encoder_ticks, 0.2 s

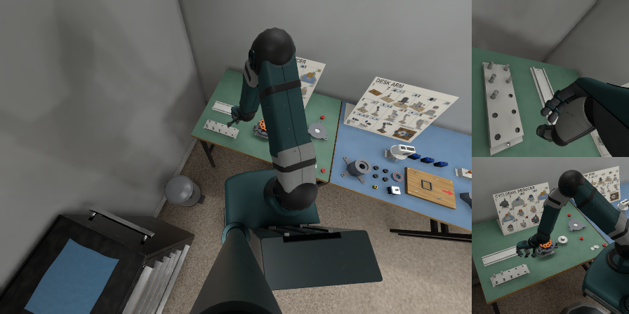R joints -14 49 120 -26 -1, 539 132 130, 0 -1 -100, 97 25 0, 14, tips 15 32 124, 24 62 125, 6 61 125. Torso joints 801. Base. Camera -4 169 926, 36 -2 -93, -7 -100 0
1891,2603,3417,1753,2038,14,15,32,124,24,62,125,6,61,125,801,0,0,2048

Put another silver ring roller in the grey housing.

1818,2644,3364,1762,2044,14,15,32,124,24,61,125,6,61,125,801,0,0,2048
